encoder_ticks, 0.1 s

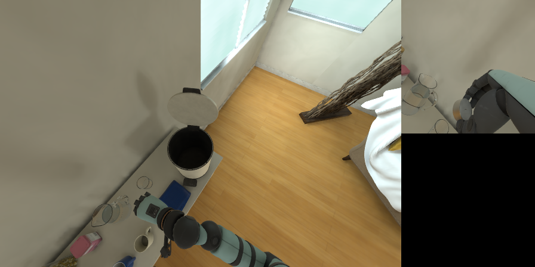R joints -5 -17 136 -15 -59 7, 394 99 1220, 36 8 -93, 90 24 37, 31, tips 15 24 124, 23 71 125, 5 68 125, -12 62 122, -31 63 109. Torso joints 574. Base. Camera 236 -51 1839, 25 -36 -90, -82 -57 0
1986,1851,3596,1881,1371,2126,31,15,24,124,23,71,125,5,68,125,-12,62,122,-31,63,109,574,0,0,2048

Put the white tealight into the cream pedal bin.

1986,1852,3596,1881,1371,2127,15,16,33,122,22,63,124,5,65,125,-12,62,122,-32,63,109,574,2,-57,2048
